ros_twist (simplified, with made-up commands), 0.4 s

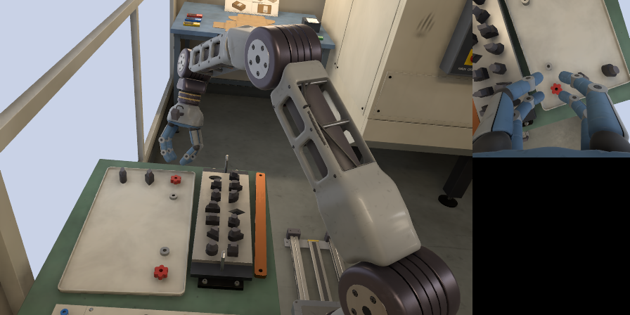R 666 -514 924, 12 40 -91, 96 -29 0, 24, tips 18 -20 146, 18 20 147, -18 20 146, -18 -20 146. Base. Camera 576 342 1518, -7 -83 -56, -100 1 10

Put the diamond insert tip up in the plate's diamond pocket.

twist: {linear: {x: 0.185, y: -0.002, z: -0.040}, angular: {x: -0.08, y: 0.03, z: -0.32}}
gripper: {position: 0.024}
thumb: {thumb_x: 0.000, thumb_y: 0.000, thumb_z: 0.000}
index: {index_x: 0.000, index_y: 0.000, index_z: 0.000}
middle: {middle_x: 0.000, middle_y: 0.000, middle_z: 0.000}
ring: {ring_x: 0.000, ring_y: 0.000, ring_z: 0.000}
cmd_vel: {linear: {x: 0.000, y: 0.000}, angular: {z: 0.000}}
